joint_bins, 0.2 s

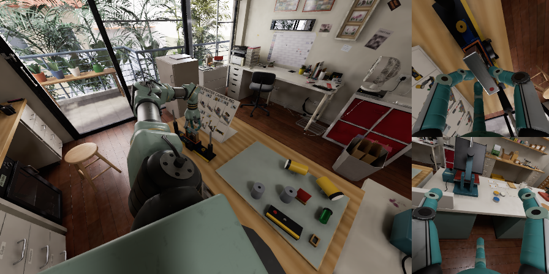R joints 138 53 105 124 47 129 58, 271 -542 280, 95 10 -29, 2 -97 -25, 142, tips 0 -82 147, 71 41 147, -71 41 147. L joints 59 94 -79 67 -107 91 149, 251 731 138, -7 -2 -100, -91 -40 7, 26, tips 0 26 147, 14 -13 144, -14 -13 144. Torso joints 487. Base. Head 66 41. Camera 57 79 670, 30 69 -66, 92 -40 0

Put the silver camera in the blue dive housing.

128 128 128 128 128 128 128 255 128 128 128 128 128 128 128 128 128 128 127 128 127 128 128 128 21 128 128 128 128 128 128 128 128 128 128 128 128 128 128 128
